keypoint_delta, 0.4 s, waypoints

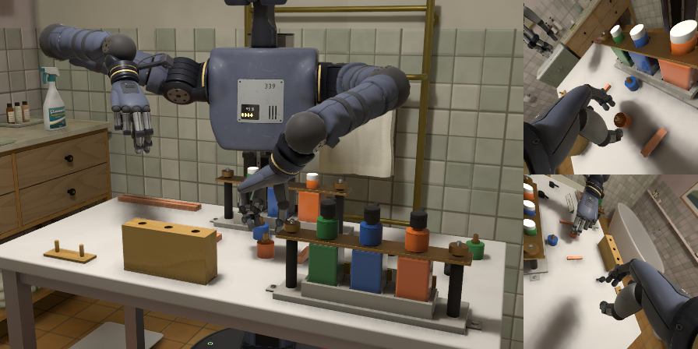R -259 235 1230, 0 100 0, 39 0 -92, 39, tips 15 20 124, 24 73 125, 6 74 126, -10 41 66, -22 39 60. L 9 364 1080, 0 100 0, 74 0 -67, 47, tips 15 -16 124, 24 -78 125, 6 -78 125, -10 -40 66, -21 -39 59. Base. Camera 1277, 0 24 97, 100 0 0

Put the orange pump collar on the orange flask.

R500500500498500504502500496t500500500i500500500m500500500r500500500l500500499 L497539500497499502504499497t500501500i500501500m500499500r500500500l501500499 B500500500
